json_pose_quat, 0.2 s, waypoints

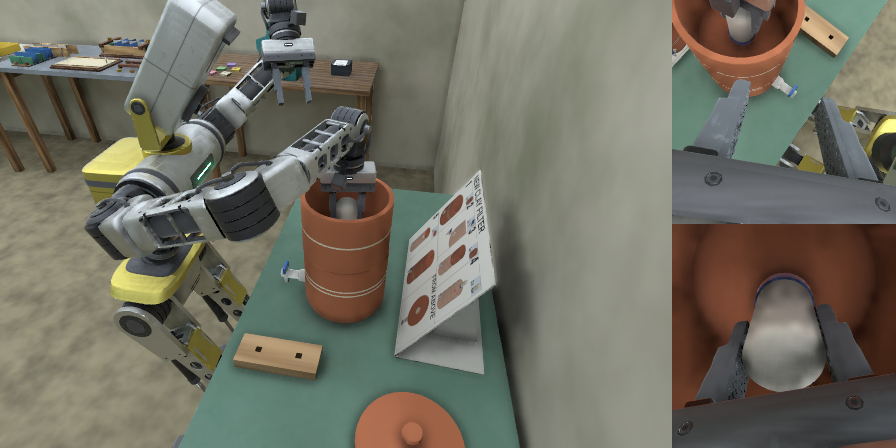R 440 -28 1076, 0 0 -100, -99 -13 0, 47. L 306 101 1284, 23 -58 -78, -93 -37 0, 50. Base. Camera 505 -735 1585, -10 79 -60, 99 13 1
{"right": {"position": [0.440, -0.028, 1.076], "rotation": [0.001, 0.753, -0.658, 0.002], "gripper": 0.047}, "left": {"position": [0.306, 0.101, 1.284], "rotation": [0.185, 0.783, -0.528, 0.274], "gripper": 0.050}, "base": [0.000, 0.000, 0.000]}

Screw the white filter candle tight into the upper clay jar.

{"right": {"position": [0.438, -0.028, 1.075], "rotation": [-0.003, 0.585, -0.811, -0.001], "gripper": 0.041}, "left": {"position": [0.306, 0.100, 1.284], "gripper": 0.051}, "base": [-0.001, 0.000, 0.000]}
